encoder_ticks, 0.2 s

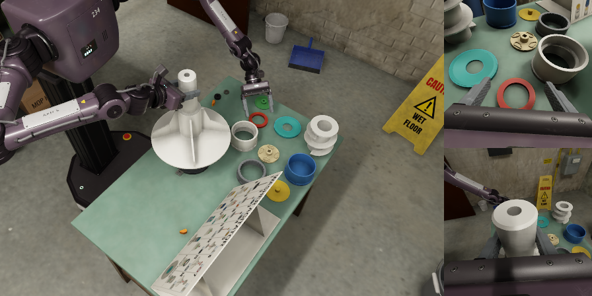R joints 94 59 -92 120 -24 13 -94, 490 8 1090, 25 87 -41, 96 -27 1, 54. L joints 67 56 -110 66 -1 27 70, 626 308 756, 54 -57 -62, -73 -69 0, 96. Torso joints 699. Base. Camera 954 -664 1915, -26 52 -82, 88 48 2
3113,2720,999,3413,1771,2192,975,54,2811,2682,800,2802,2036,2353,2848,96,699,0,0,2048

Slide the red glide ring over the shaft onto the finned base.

3075,2717,979,3407,1793,2178,936,45,2811,2683,800,2804,2036,2353,2848,96,699,0,0,2048
